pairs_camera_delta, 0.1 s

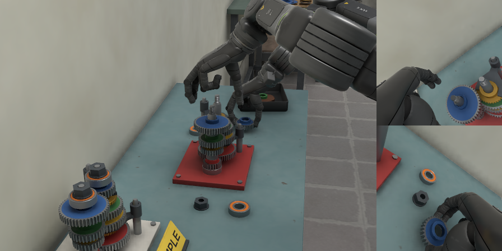R 163 -12 1433, 3 91 42, -92 -14 36, 45, tips 15 16 124, 24 76 125, 6 76 125, -10 40 61, -21 40 56. L 62 -62 1104, 2 91 42, 97 8 -21, 90, tips 15 5 125, 24 -99 125, 7 -99 126, -10 -39 63, -21 -39 59. Base. Camera 1435, -2 -91 -42

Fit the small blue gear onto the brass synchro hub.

R: position x=-3 y=-43 z=-24 rotation rx=+0.0 ry=+0.0 rz=+0.1 grip=-15 thumb thumb_x=+2 thumb_y=+30 thumb_z=-7 index index_x=-2 index_y=-15 index_z=-3 middle middle_x=+0 middle_y=-16 middle_z=-4 ring ring_x=+0 ring_y=+1 ring_z=-3 little little_x=+0 little_y=+0 little_z=-2 | L: position x=+17 y=+36 z=-39 rotation rx=+0.1 ry=+0.0 rz=-0.1 grip=+1 thumb thumb_x=+0 thumb_y=+0 thumb_z=+0 index index_x=+0 index_y=+0 index_z=+0 middle middle_x=+0 middle_y=+0 middle_z=+0 ring ring_x=+0 ring_y=+0 ring_z=+1 little little_x=+0 little_y=+0 little_z=+1 | base forward=+0 left=+0 turn_left=+0.0
